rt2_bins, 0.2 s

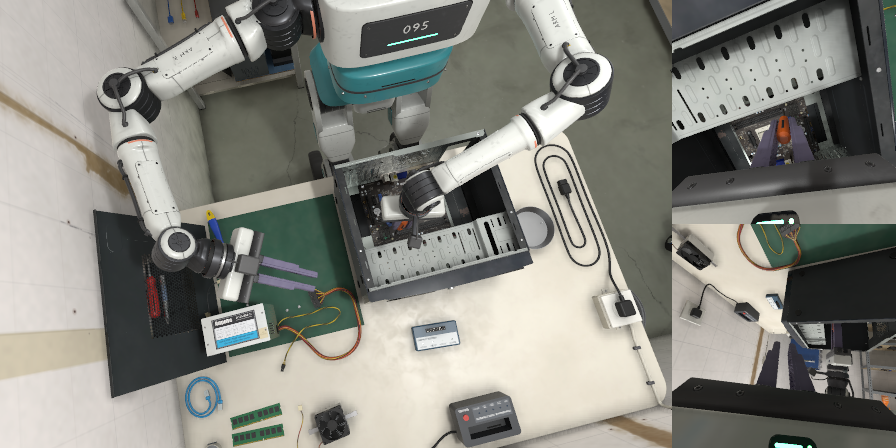R 531 -304 1020, 36 77 -53, -91 42 0, 16. L 433 -56 851, 1 0 -100, -19 -98 0, 20. Base. Camera 608 -260 1802, -22 5 -97, 25 97 -1

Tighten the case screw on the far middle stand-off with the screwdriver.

0 128 128 128 128 128 128 224 131 128 128 128 128 114 255 128 128 128
